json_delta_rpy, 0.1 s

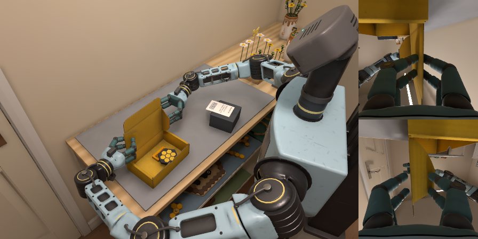R 513 -109 159, 11 98 -18, -99 11 -2, 39, tips 19 -28 131, 19 27 132, -19 29 131, -19 -27 131. L 566 61 147, -4 -99 -17, 100 -4 5, 0, tips 18 10 128, 19 -6 126, -19 -7 128, -19 9 129. Base. Camera 148 548 846, 30 -66 -69, -91 -42 0

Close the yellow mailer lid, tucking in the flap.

{"right": {"position": {"x": -4.5, "y": 1.2, "z": -0.9}, "rotation": {"roll": -0.9, "pitch": -3.0, "yaw": 0.0}}, "left": {"position": {"x": -3.5, "y": 0.5, "z": -0.3}, "rotation": {"roll": -0.7, "pitch": -2.8, "yaw": -0.3}}}
